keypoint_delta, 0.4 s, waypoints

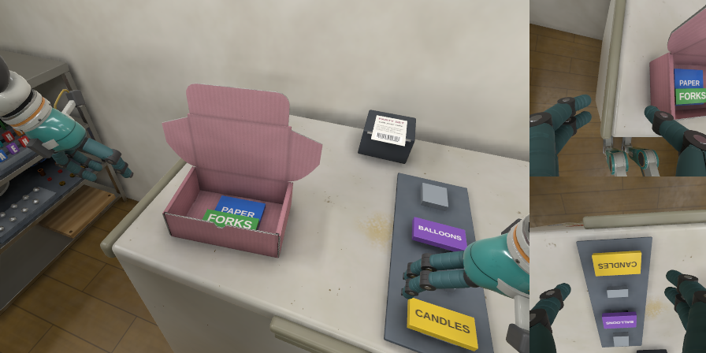R 259 378 176, 6 98 17, -93 0 36, 118, tips 0 -68 145, 12 67 146, -12 67 146. L -295 370 421, 30 92 23, 93 -23 -30, 66, tips 0 42 146, 12 -41 147, -12 -41 146. Base. Camera 1269, 0 68 74, 100 0 0

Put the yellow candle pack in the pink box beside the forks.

R502561504495501502504501499t500503500i500497501m500497500 L500500500505500499496502502t500500500i500500500m500500500 B500500500
